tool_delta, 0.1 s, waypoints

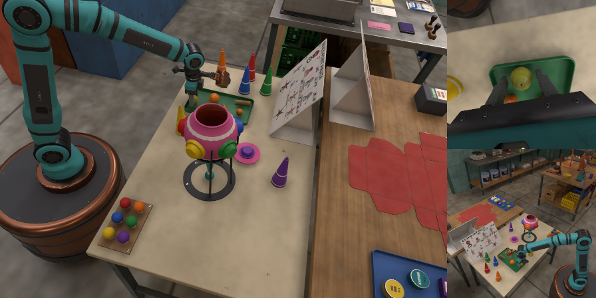R -88 896 1033, 0 100 0, 19 0 98, 58. Base. Camera 928, 4 77 64, 100 -6 0

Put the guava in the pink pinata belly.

R500500505500500499500
